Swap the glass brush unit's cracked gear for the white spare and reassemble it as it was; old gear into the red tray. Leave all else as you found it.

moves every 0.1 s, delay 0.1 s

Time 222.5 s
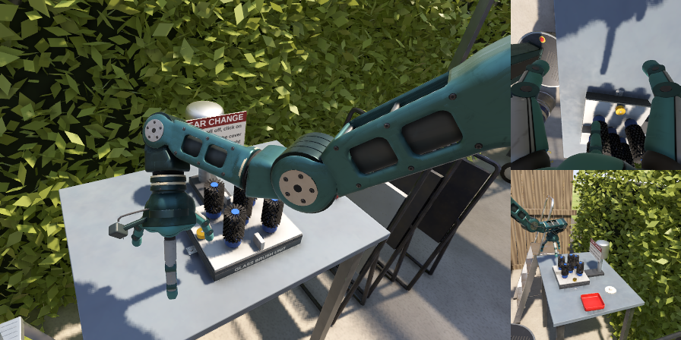C535 R471624350500600500481500598148t500416653i573542653m427542653e524557335

hold
R499499500502502500500t500506500i495497500m505497500
R497498500505506499500t500512500i490494500m510494500
R495496499507511498500t500511500i490494500m510494500
R494493498509514498500t500509500i491495500m509495500
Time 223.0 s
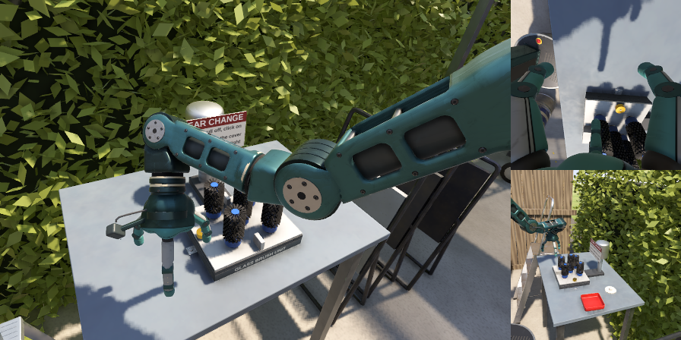C535 R470623350499600504487495599134t500425653i565538653m435538653e526559333

R493490496509516499500t500506500i491495500m509495500
R494487494508517500500t500505500i491495500m509495500
R494483492507517500500t500505500i491495500m509495500
R494481489507517501500t500507500i491495500m509495500
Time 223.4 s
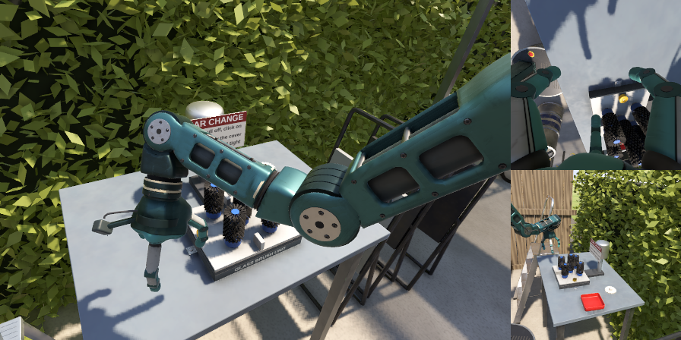C535 R469618347497599516511484598111t500433653i554531653m446531653e531565327

R493480486505518502500t500508500i490494500m510494500
R493478484503518503500t500508500i496498500m504498500
R493476482502518504500t500508500i496498500m504498500
R494475480501518504500t500508500
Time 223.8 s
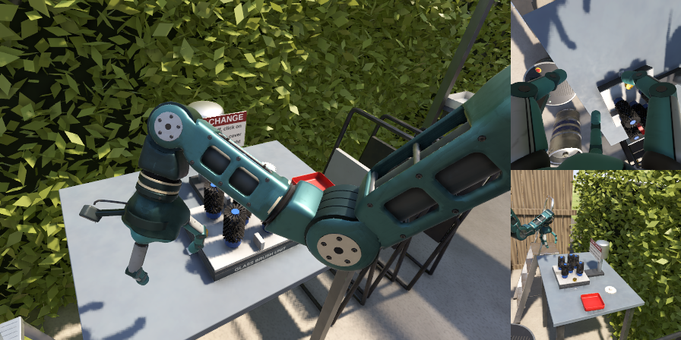C535 R469609341496598522537481591092t500443653i545526653m455526653e536569321

R493473477499519505500t500500499i494496499m506496499
R493471475497519505500t500513498i478487495m522487495
R492470473496519505500t500501500i498499500m502499500
R492471471494518505500t500501500i506503501m494503501
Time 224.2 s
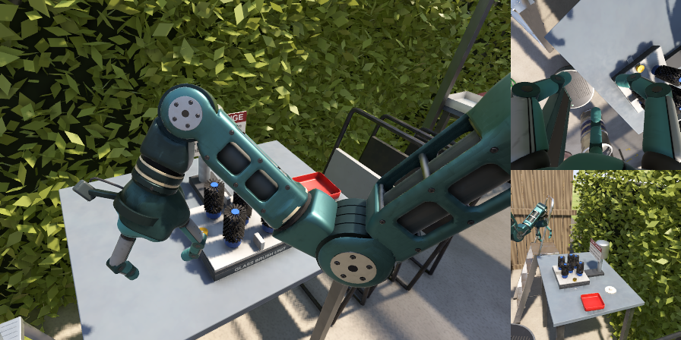C535 R471597330496598518562488578065t500453652i533519651m467519651e539571317

R492471470492517505500
R491470470491517504500
R492473473492515503500
R494479478493512502500
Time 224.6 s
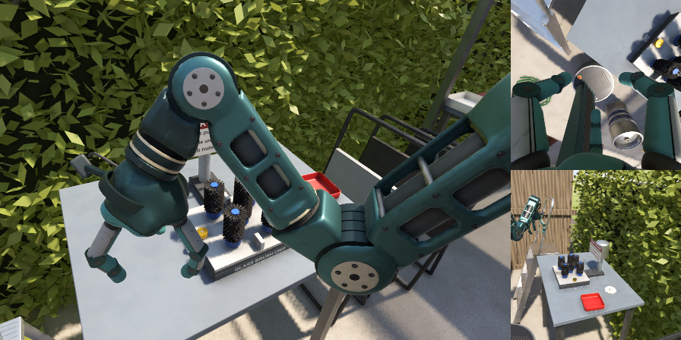C535 R475583316499600505581498559082t500450652i542524653m458524653e537571314

R496487487495508502500
R498494495497503501500
hold
hold
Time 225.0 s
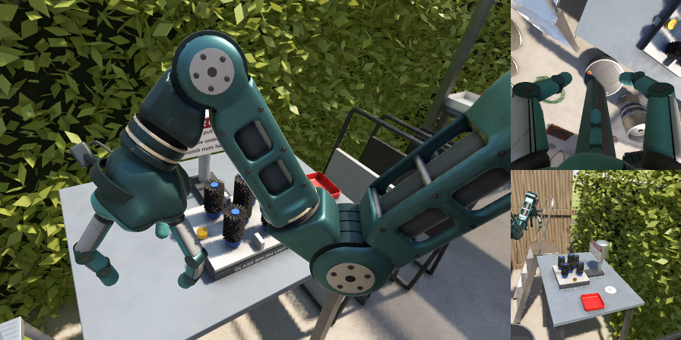C535 R476580312500600500585500553082t500450652i543525653m457525653e535570313

hold
hold
B501500499
B504500491
R500500500 B511500478
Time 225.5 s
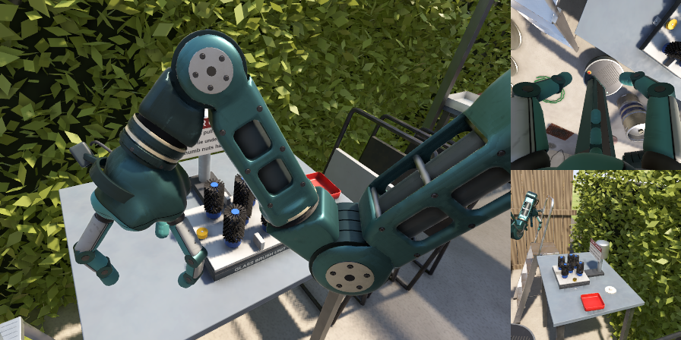C535 R476580312500600500585500553082t500450652i543525653m457525653e535570313

B518499462
B525499449
R503501505 B530498439
B534498432
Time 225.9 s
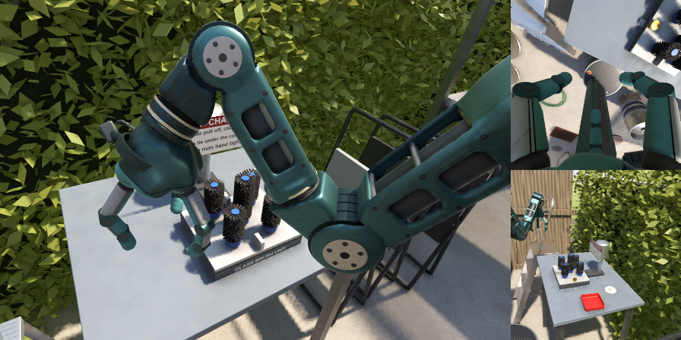C535 R478580332500600500590500543082t500450652i543525653m457525653e539570329

R502500501 B537498427
B538498426
B536497426
B533498431
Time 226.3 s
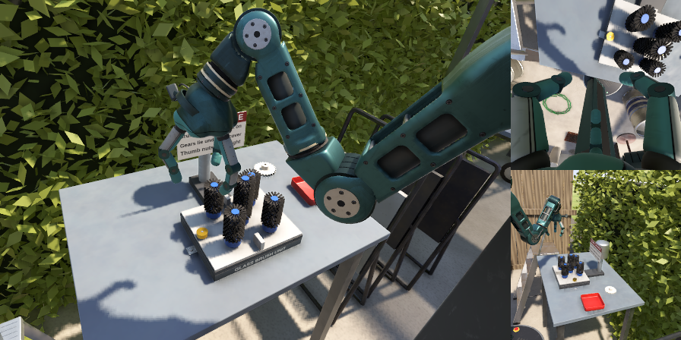C535 R487580364500600500597500525082t500450652i543525653m457525653e545570347

B529498442
B525499452
B519499463
B511499479
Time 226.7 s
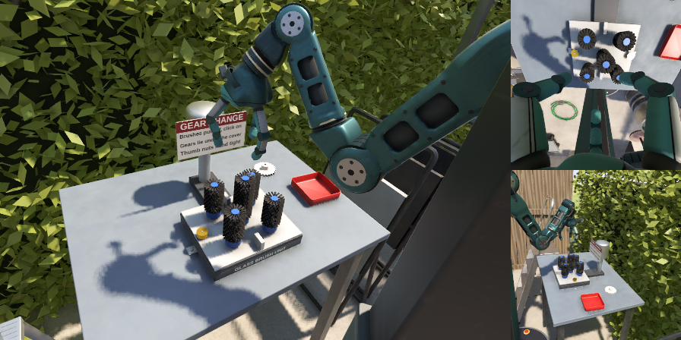C535 R502580393500600499600500507082t500450652i543525653m457525653e555570365

R498499497 B504500492
hold
hold
hold
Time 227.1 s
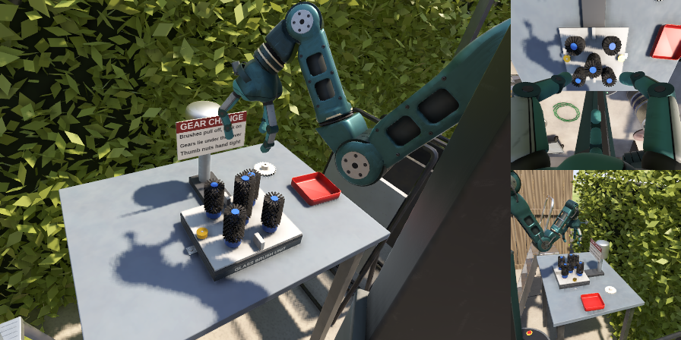C535 R506580398500600500600500503082t500450652i543525653m457525653e558570369

hold
hold
hold
hold
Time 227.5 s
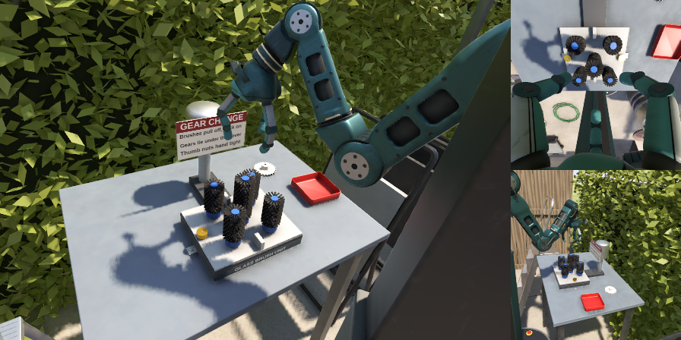C535 R506580398500600500600500503082t500450652i543525653m457525653e558570369

hold
R500501499
R500506500e500506500
R500515501e500515500
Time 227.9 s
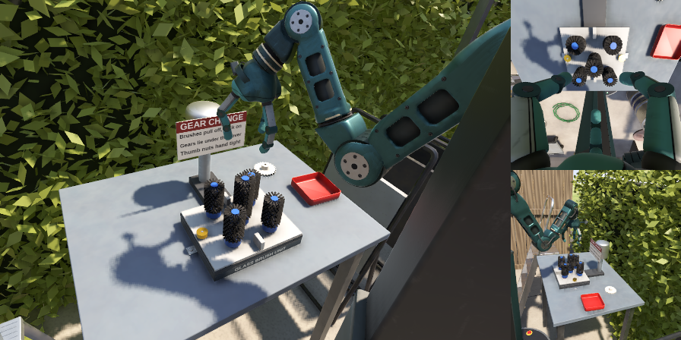C535 R506580398500600500600500503082t500450652i543525653m457525653e558570369

R501522500e501521499
R500525500e502523498
R500524500e502522499
R500521500e500521500
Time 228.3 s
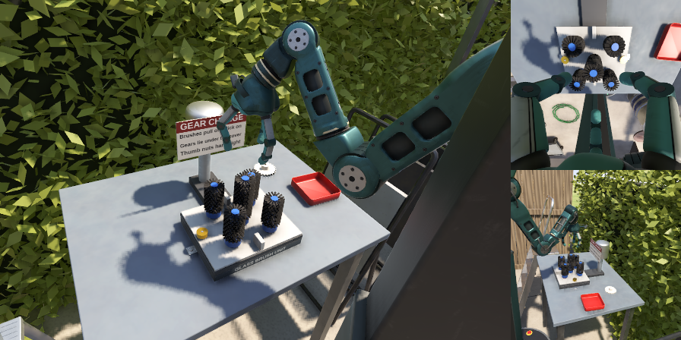C535 R506588398500600500600500503082t500450652i543525653m457525653e558578368

R500514500e497518503
hold
hold
R500499500
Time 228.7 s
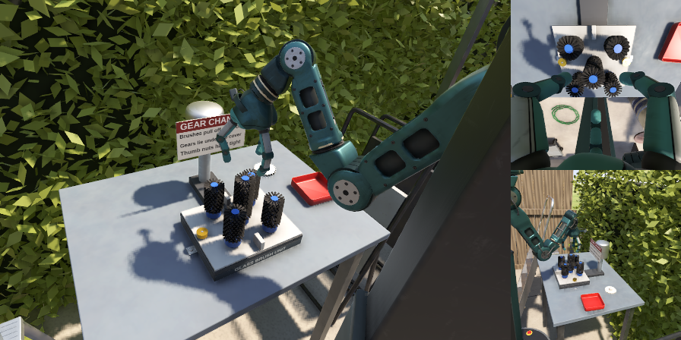C535 R506595398500600500600500503082t500450652i543525653m457525653e558585369

hold
hold
R498508498t500504500i497498500m503498500
R495514497t500505500i496497500m504497500
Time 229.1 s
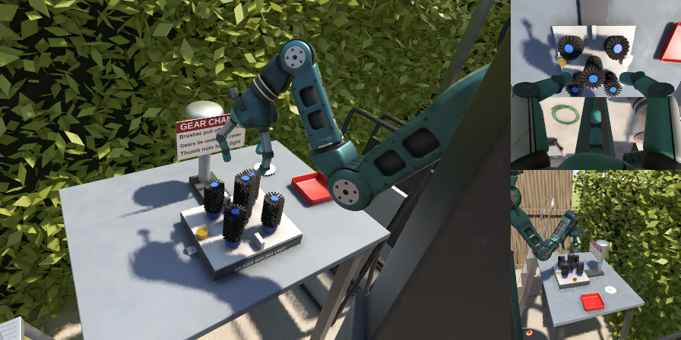C535 R506594398500600500600500503082t500450652i543525653m457525653e558585368

R496511497t500505500
Rt500501500i499499500m501499500
Rt500509499i488493498m512493498
Rt500502500i498499500m502499500
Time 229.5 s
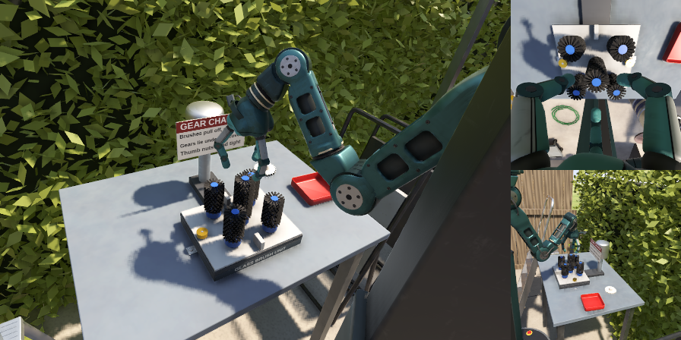C535 R504598397500600500600500503074t500455652i539523653m461523653e559586367

R501501500t500508499i490494498m510494498
R501503500t500498501i504502501m496502501
R500504500e499505500
R500504500e498505501
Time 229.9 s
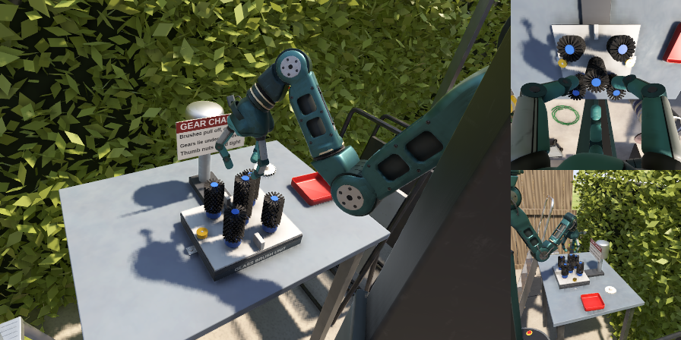C535 R504599397500600500600500503058t500461652i531518652m469518652e559586366

hold
hold
hold
R500514500t500503500i497498500m503498500
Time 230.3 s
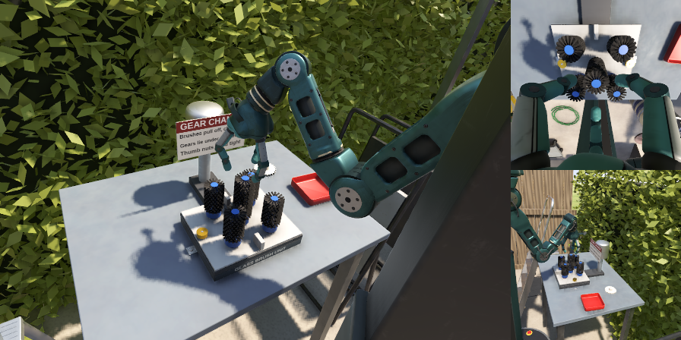C535 R504600397500600500600500503068t500458653i537521653m463521653e559587367

R501529500t500506500i495497500m505497500
R501535500
R501531500t500506500i495497500m505497500
R501519500t500506500i495497500m505497500
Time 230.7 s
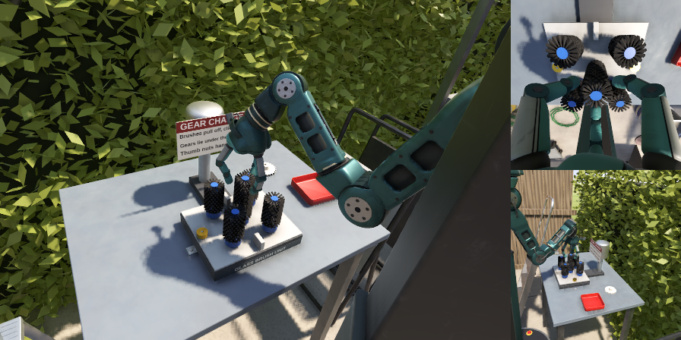C535 R504611397500600500600500503058t500464653i532519653m468519653e563590363

Rt500506500i495497500m505497500
Rt500506500i495497500m505497500
Rt500501500i495497500m505497500
Rt500502499i498499499m502499499
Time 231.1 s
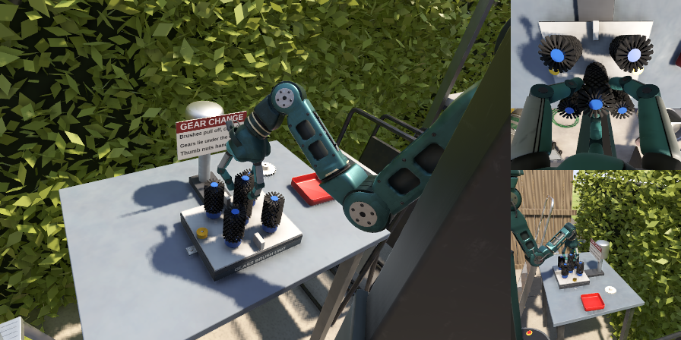C535 R504614397500600500600500503046t500469653i527516653m473516653e565591361

Rt500515494i483490492m517490492
Rt500528487i468482481m532482481
Rt500536481i460477471m540477471
Ri461477472m539477472
R500498500t500534482
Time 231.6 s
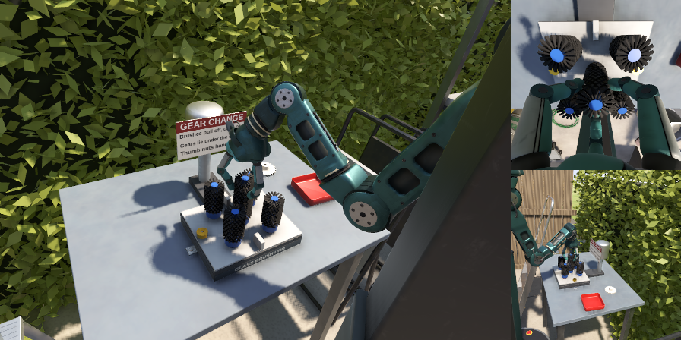C535 R504614397500600500600500503042t500471652i525515652m475515652e566591361

R500492500
R500485500
R500479500
R501483499
R500489500
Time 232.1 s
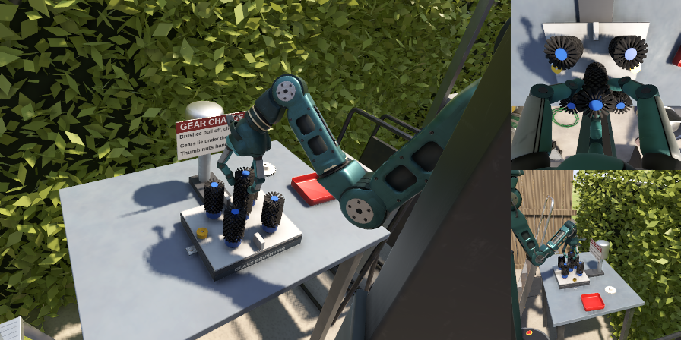C535 R504610397500600500600500503042t500471652i525515652m475515652e564590363

R500495500500500499500
hold
hold
R508500488500498500500
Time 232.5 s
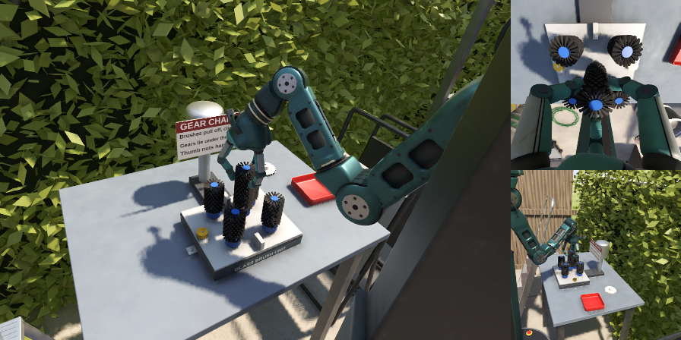C535 R504607397500600500600500503042t500471652i525515652m475515652e562589364

R517500475500497500500
R525500463500496501500
R528499456500495501500
R524495455500495500500
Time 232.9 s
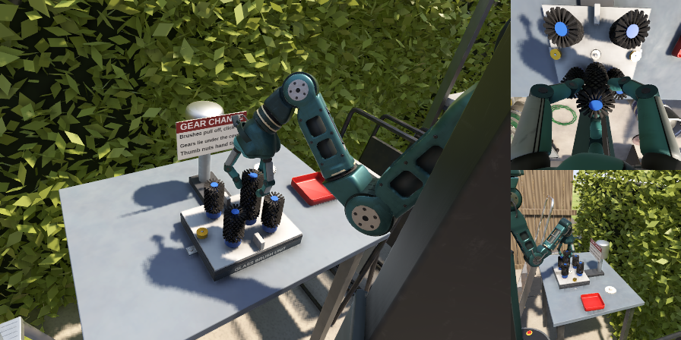C535 R510607388500600500600500507042t500471652i525515652m475515652e568592358

R514493458499495499500
R496501458499495499500
R480512456499495500500
R473520455500495500500
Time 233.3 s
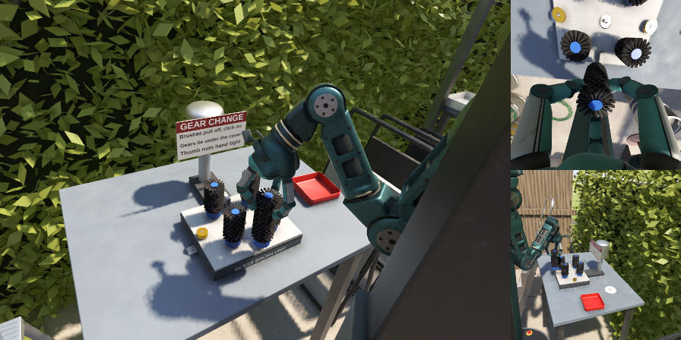C535 R516606369500600500599500514042t500471652i525515652m475515652e575595349

R475524458500496500500
R483531471499497500500
R491536484499498501500
R497531494
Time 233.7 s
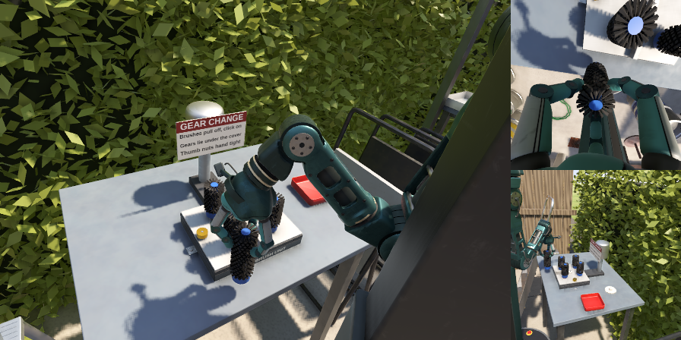C535 R505616353501600500598499520042t500471652i525515652m475515652e576595345

R499522499
R500511501
hold
R500501500
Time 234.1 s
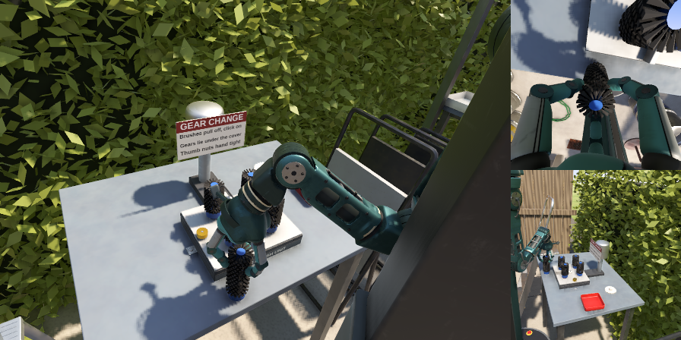C535 R504626351500600500598500521042t500471652i525515652m475515652e581596344

hold
Rt500526488i469482482m531481482
Rt500509497i489493496m511493496
Rt500499500i500500501m500500501
Rt500499500i501500500m499500500
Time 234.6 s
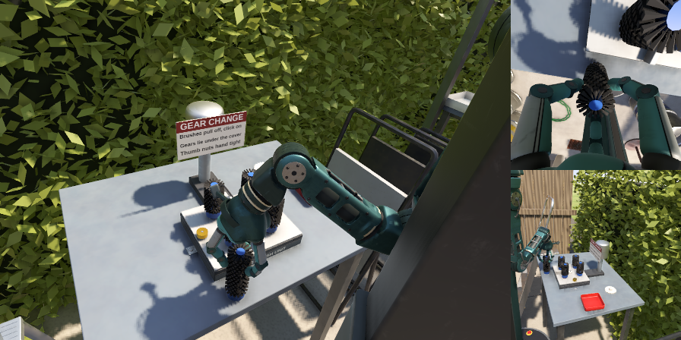C535 R504626351499600500598501521044t500470652i526515652m474515652e581596344

R500501500t500499500i501501500m499501500
Rt500499499i501501499m499501499
Rt500495500i505503500m495503500
Rt500488500i511507500m489506500
R501499500t500486500i512507500m488507500
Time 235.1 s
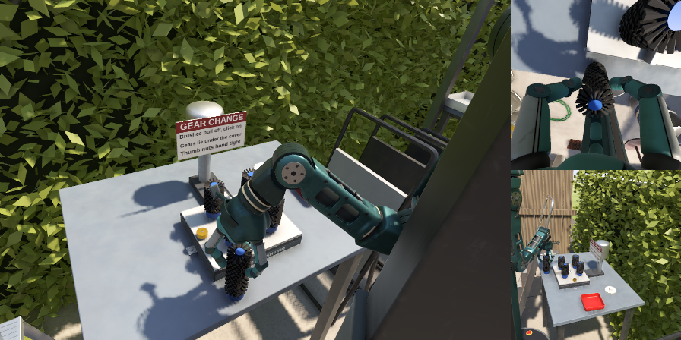C535 R504627351500600500598500521050t500466652i529517652m471517652e581596344

R500496500t500491500m492505500
R500492500i504502500
R500484500
R500476501
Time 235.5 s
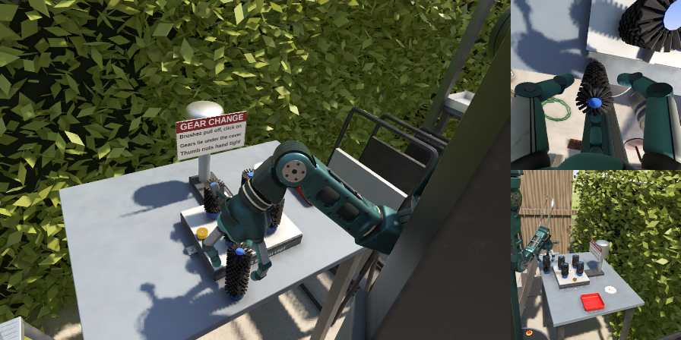C535 R505625351500600500598500521075t500454652i540523652m461523652e581596344

R499467505
R497464511
R494475526
R493491539
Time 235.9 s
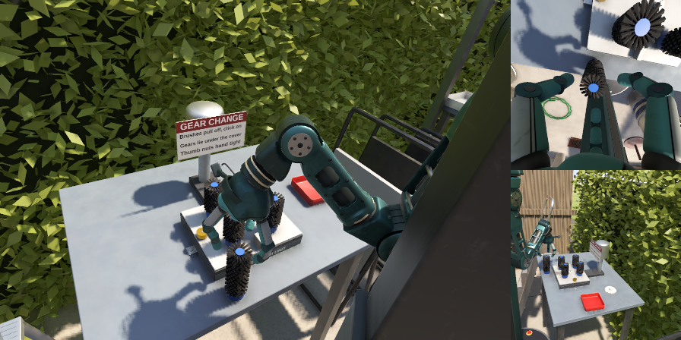C535 R504612353499600500598501521076t500454652i540523652m460523652e573595346

R493500545500500499500
R492502545
R494502536
R496501527
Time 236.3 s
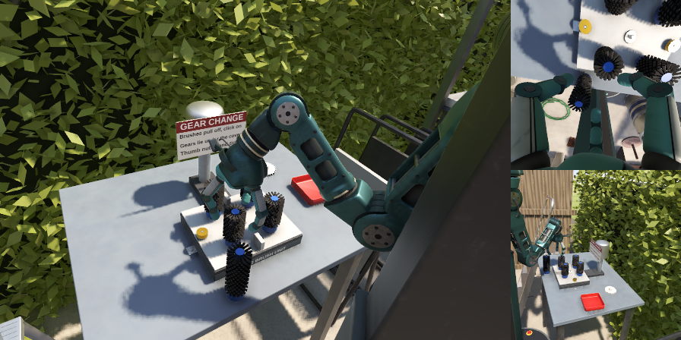C535 R501610371500600499598500521076t500454652i540523652m460523652e566593353

R498500514
R499500504501500500500
hold
hold
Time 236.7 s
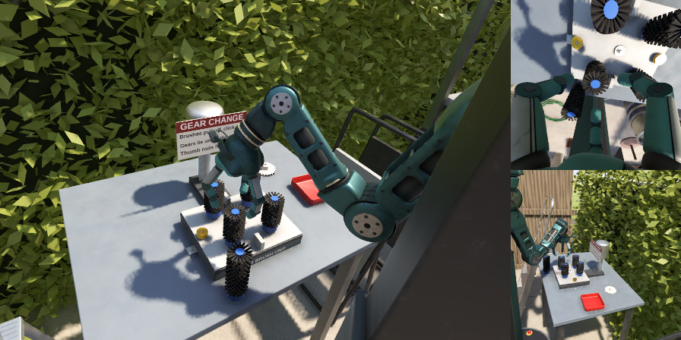C535 R500611378500600500598500521076t500454652i540523652m460523652e564591356

R500512500t500502500i498499500m502499500
R500526500t500505500i496498500m504498500
R500536500
R500539499t500504500i496498500m504498500
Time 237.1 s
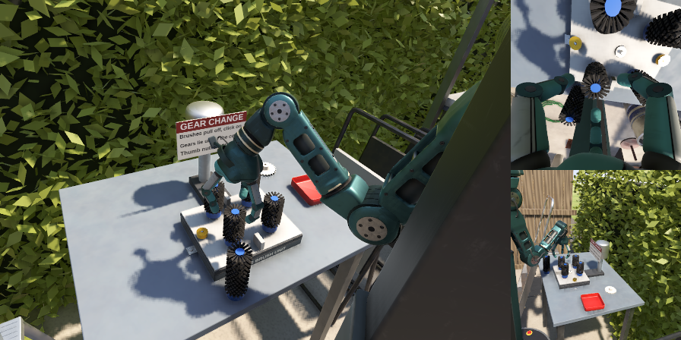C535 R500616378500600500598500521072t500456652i539522652m462522652e567592354

R500536500t500504500i496498500m504498500
R501529500t500504500i496498500m504498500
R501517500t500504500i496498500m504498500
R500506500t500504500i496498500m504498500
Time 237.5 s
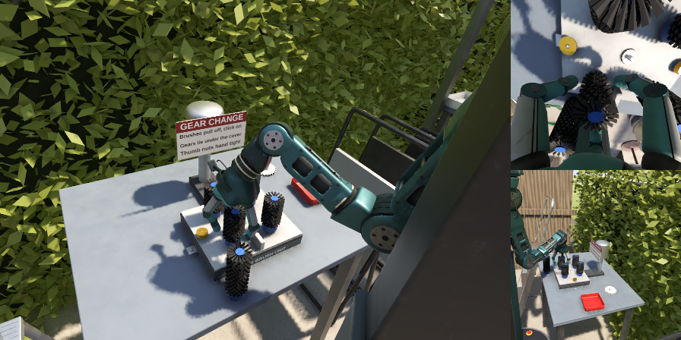C535 R500631378500600500598500521062t500461652i534520652m466520652e572594351

Rt500504500i496498500m504498500
Rt500504500i496498500m504498500
Rt500504500i496498500m504498500
Rt500504500i496498500m504498500
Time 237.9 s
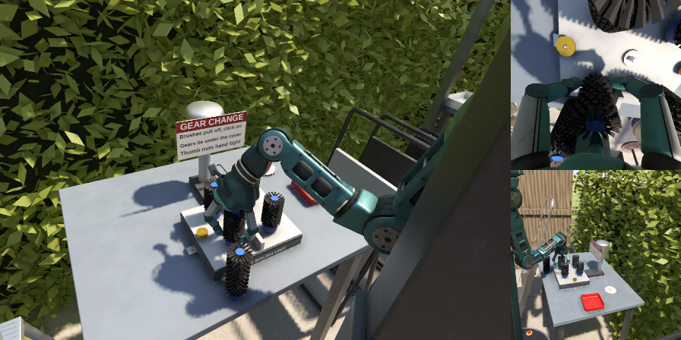C535 R500632378500600500598500521052t500466652i530517652m471517652e573594351

Rt500501500i496498500m504498500
Rt500499500i501500500m504498500
Rt500506498i493496497m507496497
Rt500520493i477486489m522487489
Rt500531485i464479477m535480477
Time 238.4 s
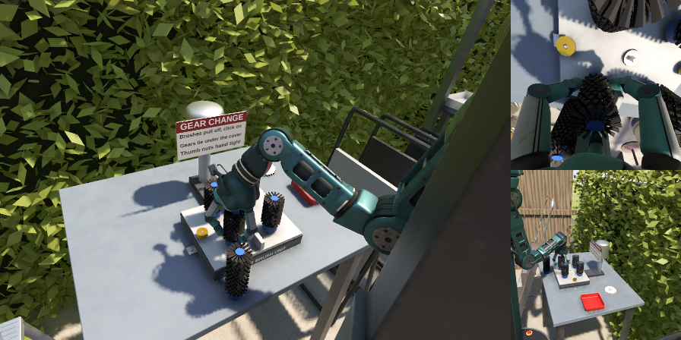C535 R500632378500600500598500521045t500468652i527515652m475515652e573594351

R500498500t500533483i461477473m538478473
R500492500
R500485500
R500480500m537479474
R500483500
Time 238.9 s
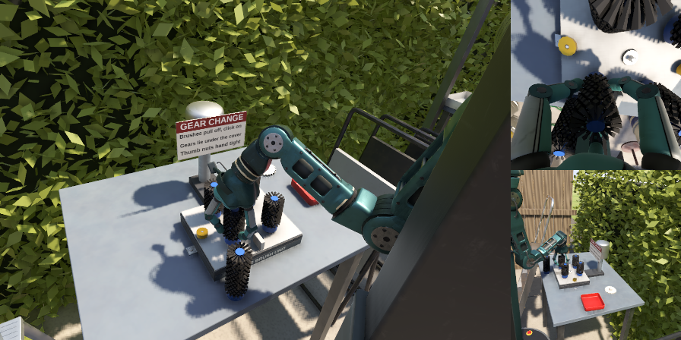C535 R500630378500600500598500521042t500470651i526515651m476514651e572594351

R500489500
R500496500
hold
hold
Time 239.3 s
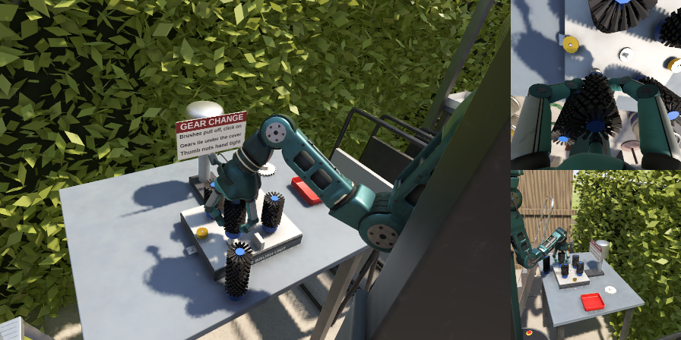C535 R500625378500600500598500521042t500470651i526515651m476514651e570594352

R495491496
R487485490
R474493481500499500500
R464508475500498500500
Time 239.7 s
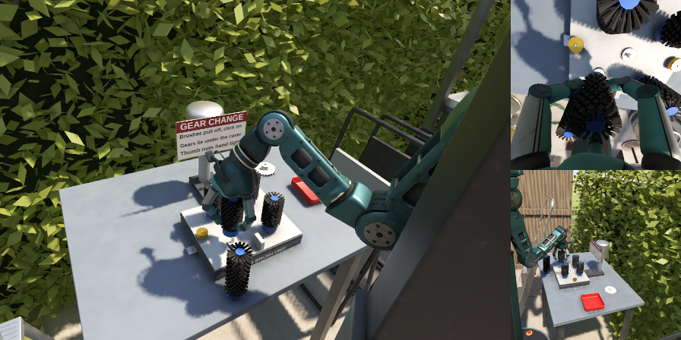C535 R498622376500600500598500521042t500470651i526515651m476514651e568593353

R459516471500498500500
R459518470500498500500
R460517470501498501500
R460517470501498501500
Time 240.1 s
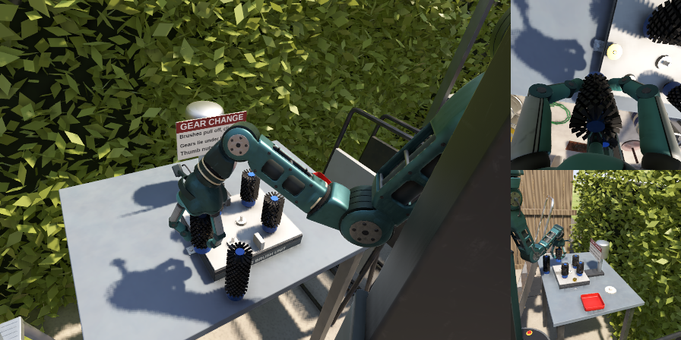C535 R481627365501600500597499524042t500470651i526515651m476514651e558590351

R459517470500498501500
R458518470500498501500i462477473
R459517471500498501500i462477473
R461516472500498501500i462477473
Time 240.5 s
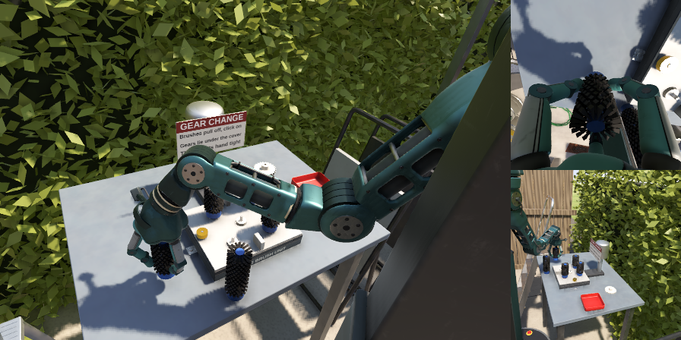C535 R464635353501600501596499527042t500470651i526515651m476514651e545584348

R467513477i462477473
R476510482500499501500i462477473
R487505490i462477473
Ri463476473
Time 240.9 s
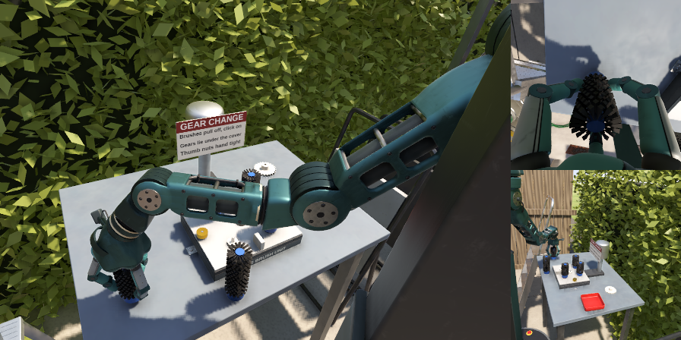C535 R449641343501600501596499529042t500470651i526515651m476514651e531575345

Ri463476473
R501500501i463476473
Ri463476473
R500502500i463476473
